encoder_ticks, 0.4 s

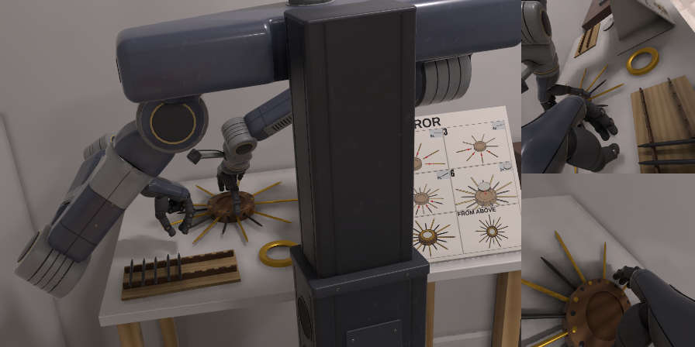R joints -5 80 -116 68 47 -57 95, 541 83 831, 0 1 -100, 100 5 0, 96, tips 16 -27 115, 22 120 115, 4 121 116, -13 121 112, -28 117 92. L joints 87 46 -91 105 78 -78 -58, 376 227 869, 1 0 -100, -31 95 0, 10, tips 15 -35 124, 24 -60 126, 6 -60 125, -10 -40 66, -21 -39 60. Torso joints 601. Base. Camera -773 248 1479, 90 -17 -40, -22 -97 -9
1993,2958,730,2820,2587,1395,3124,96,16,-27,115,22,120,115,4,121,116,-13,121,112,-28,117,92,3039,2575,1007,3247,2932,1156,1391,10,15,-35,124,24,-60,126,6,-60,125,-10,-40,66,-21,-39,60,601,0,0,2048

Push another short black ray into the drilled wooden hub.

1987,2953,732,2812,2588,1388,3131,96,16,-15,122,21,106,124,4,108,124,-13,105,121,-28,103,103,3093,2609,955,3270,3011,1072,1217,10,14,-35,124,24,-60,126,6,-59,125,-10,-40,66,-21,-39,60,602,0,0,2048
